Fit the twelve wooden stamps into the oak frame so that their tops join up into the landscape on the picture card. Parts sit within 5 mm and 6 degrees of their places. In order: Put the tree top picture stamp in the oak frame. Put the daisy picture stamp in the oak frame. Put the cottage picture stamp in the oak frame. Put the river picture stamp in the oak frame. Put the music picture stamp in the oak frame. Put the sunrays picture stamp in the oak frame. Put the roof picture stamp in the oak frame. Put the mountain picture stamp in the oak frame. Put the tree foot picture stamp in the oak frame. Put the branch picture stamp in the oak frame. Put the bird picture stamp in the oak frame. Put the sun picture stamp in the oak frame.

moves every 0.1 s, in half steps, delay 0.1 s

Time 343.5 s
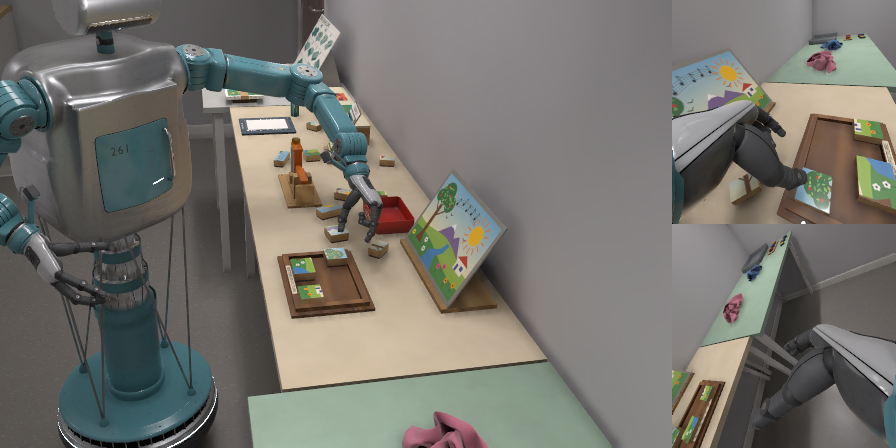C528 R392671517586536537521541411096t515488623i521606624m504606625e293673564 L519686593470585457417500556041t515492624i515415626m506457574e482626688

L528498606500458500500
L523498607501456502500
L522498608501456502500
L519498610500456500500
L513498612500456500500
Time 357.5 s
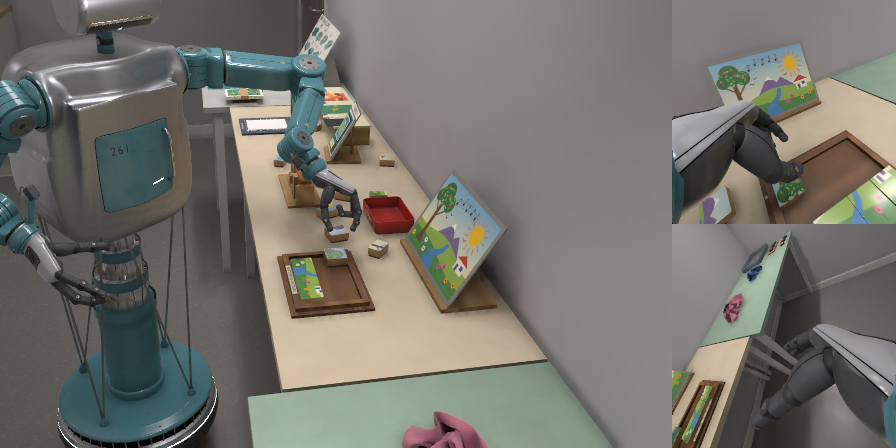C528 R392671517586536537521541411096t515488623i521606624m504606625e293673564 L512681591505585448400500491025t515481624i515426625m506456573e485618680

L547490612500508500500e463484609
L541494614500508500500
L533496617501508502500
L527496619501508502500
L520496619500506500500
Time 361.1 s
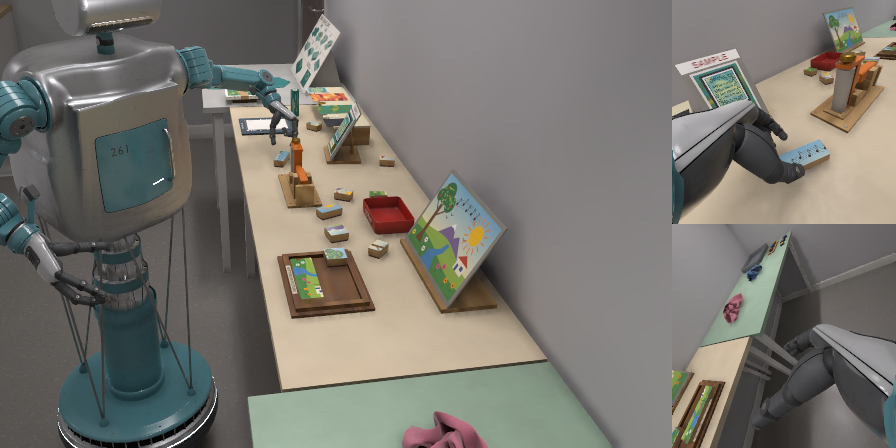C528 R392671517586536537521541411096t515488623i521606624m504606625e293673564 L463695757490586449402499519029t515483625i515423626m506457574e400634739

L497512490
L497518485
L498522484e490498497
L498524484t500498500i500502500e497492502
L498522487e494494499
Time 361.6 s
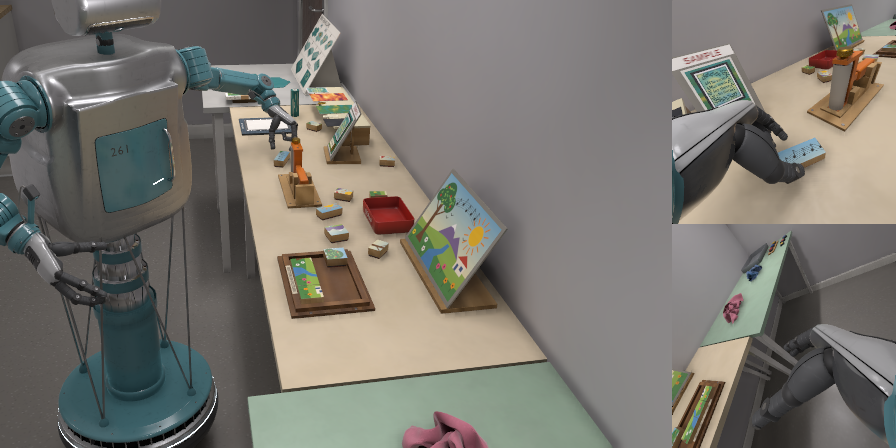C528 R392671517586537537521541411096t515488623i521606624m504606625e293673564 L462698754490586449402499519029t515483625i515423626m506457574e398635738

L499520488t500494500i500506500e497498500
L499518491t500494500i500506500
L499512496i500507500
Lt500495500i500506500
Lt500498499i500503499
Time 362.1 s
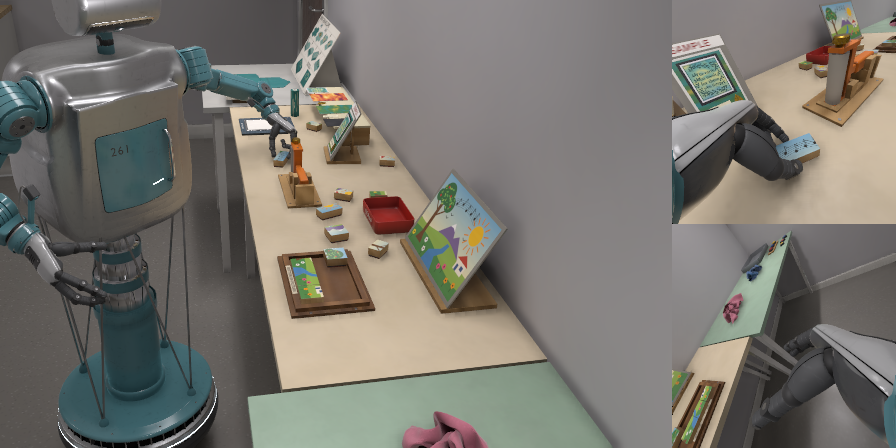C528 R392671517586537537521541411096t515488623i521606624m504606625e293673564 L462703752490586449402499519019t515477625i515429626m506457574e398635738

Lt500493498i500508498m500500499
Lt501487497i502514496m500500497
Lt501484496i502516495
Li502515496m500500497
L500486500t501484496i502515496m500500497
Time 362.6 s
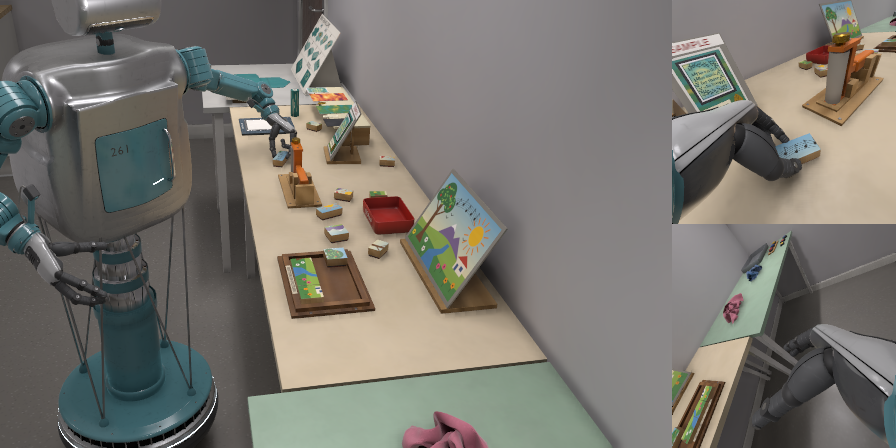C528 R392671517586537537521541411096t515488623i521606624m504606625e293673564 L462703752490586449402499519016t515476624i516433625m506456571e397635738

L500458500m500500497e490464510
L510432497m500500497e485442513
L529412489e495436514
L555414477499500498500m500500497e508444511
L583428464499498498500
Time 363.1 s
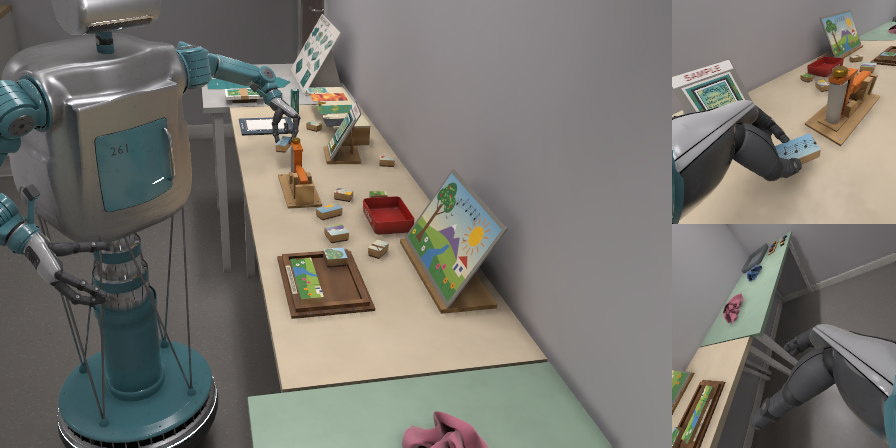C528 R392671517586536537521541411096t515488623i521606624m504606625e293673564 L466688750490586450402499519016t515475624i516433625m506456567e395625741

L599446452
L603462444500498500500m500499497
L603470437
L601476431499496498500
L597480426e564482500
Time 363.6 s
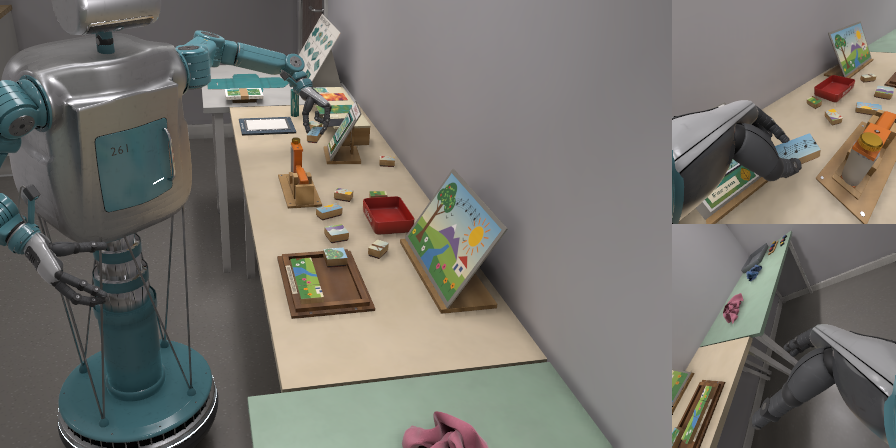C528 R392671517586537537521541411096t515488623i521606624m504606625e293673564 L493675736491586449402499517016t515475624i516433625m506455563e408617743

L592484423500496500500e569476496
L590488417500496500500
L587488412500494497500
L580490407500494497500
L574492404
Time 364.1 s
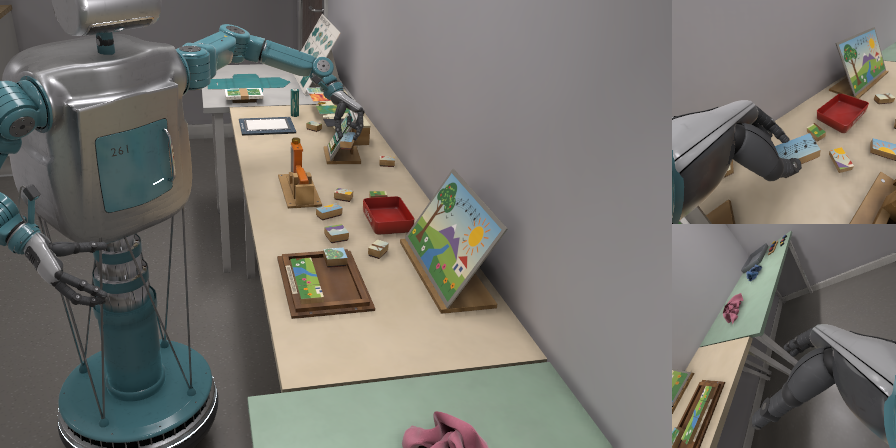C528 R392671517586537537520541411096t515488623i521606624m504606625e293673564 L518672714493586449401500513016t515475624i516433625m506455563e427612742

L567494399500496500500
L564494394500494500500
L557494391500494500500
L549496390499494498500
L541498391500494497500t503484496
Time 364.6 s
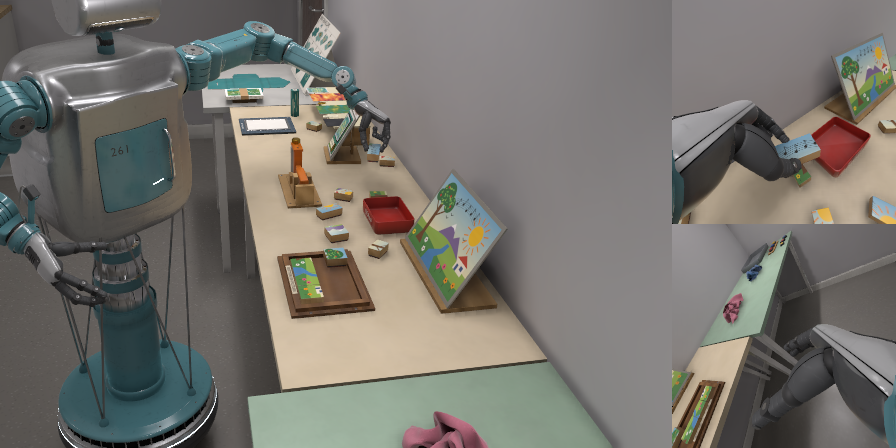C528 R392671517586537537521541411096t515488623i521606624m504606625e293673564 L535670685495586449400499509016t515475624i516433625m506455563e446608735

L534498391499494498500
L527498388500494500500
L521500386500492500500
L514500383500492500500
L508500382500492500500
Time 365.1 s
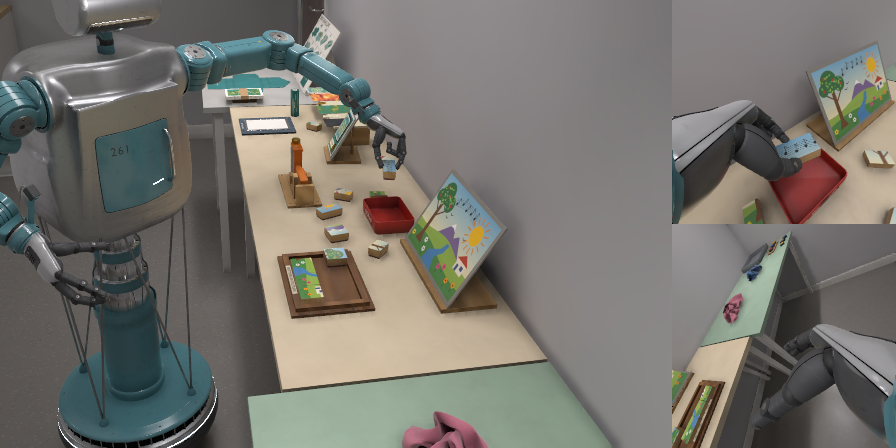C528 R392671517585537537520541411096t515488623i521606624m504606625e293673564 L543670655498586449400499504016t516475624i516433625m506455563e461612724

L501502380499492498500
L493504379499492498500
L483504379500490500500e546522431
L473506378500490500500
L464508383499490498500
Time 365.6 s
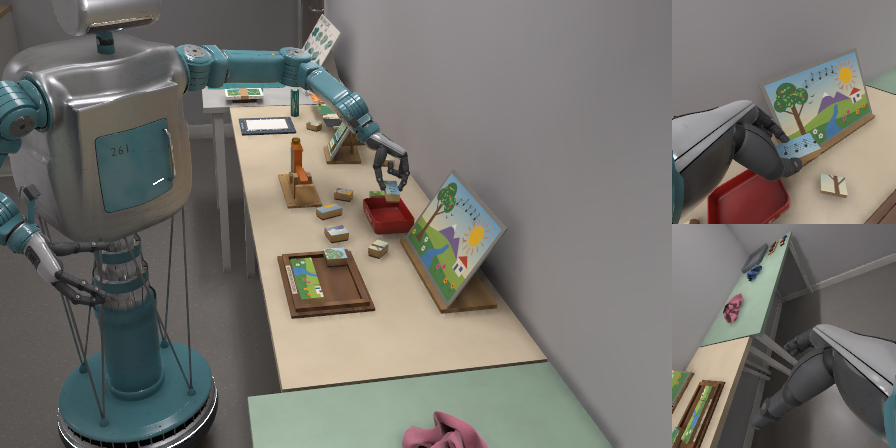C528 R392671517585537537521541411096t515488623i521606624m504606625e293673564 L541671622501586449400499496016t516475624i516433625m506455563e474620708

L455514387500490500500
L447516390500490500500
L438522394500490500500e522528415
R500500500 L431528402500490500500e516530414
L425536411499490498500e507536415
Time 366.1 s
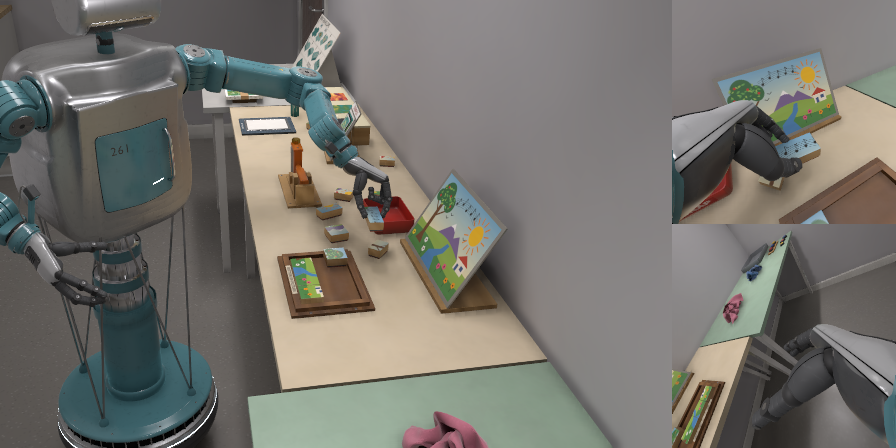C528 R392671517585537537520541411096t515488623i521606624m504606625e293673564 L527676592507586449401500487016t516475624i516433625m506455563e482628687

L429550426500490500500e498542422
L441558444500492500500t500485496e493542436
L458562466500494500500e490538455
L478556484e490528475
L491536494
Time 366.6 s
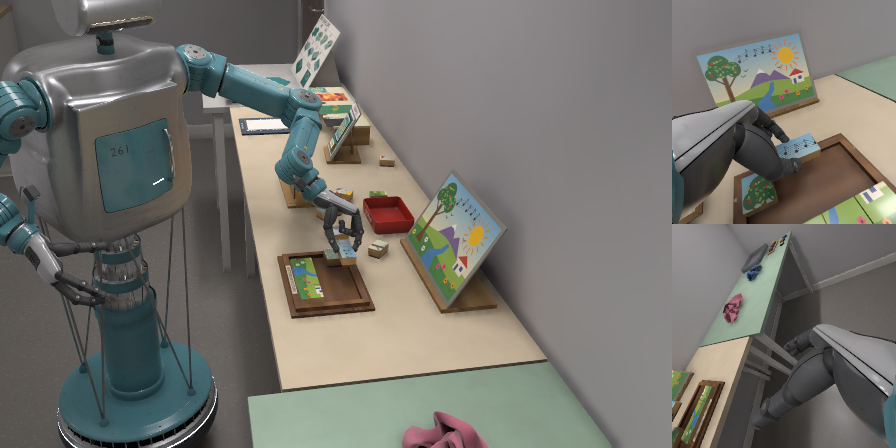C528 R392671517585537537520541411096t515488623i521606624m504606625e293673564 L512690576511586449402500479016t516475624i516432625m506455563e482638669

L497518500
hold
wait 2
L501502502
L503506500501498502500
L503508500
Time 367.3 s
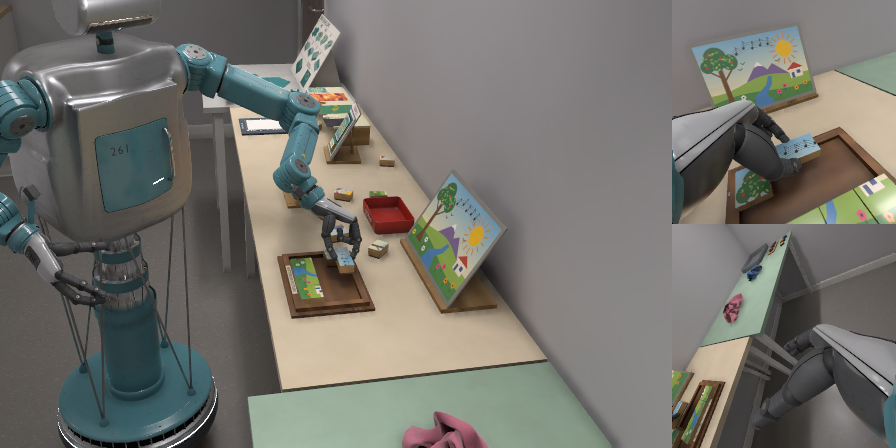C528 R392671517586536537521541411096t515488623i521606624m504606625e293673564 L511693576511585449402500480016t515475624i516432625m506455563e481640667

L500508500
L500510500
L500510500
L500508500
L500508500500498500500
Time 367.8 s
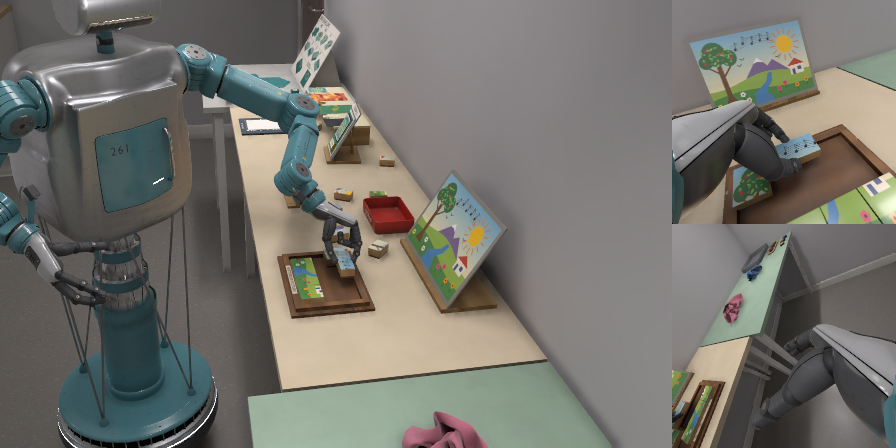C528 R392671517586537537521541411096t515488623i521606624m504606625e293673564 L512696576510586450402499479016t515475624i516432625m506455563e480641667

L500510500
L500510500
L500508500
L500508500
L501510502
